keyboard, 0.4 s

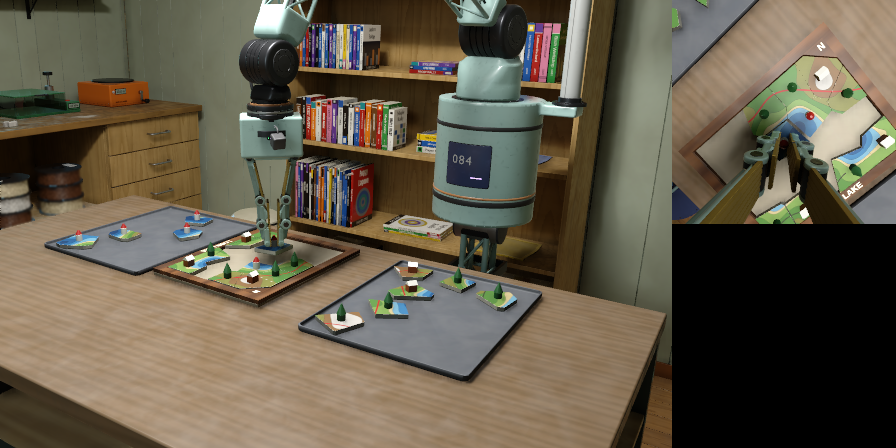R -118 422 1295, 2 100 0, -99 2 -13, 12. Camera 1298, 1 29 96, 100 -2 0

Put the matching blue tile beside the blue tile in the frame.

> a2 f14 w1 x12
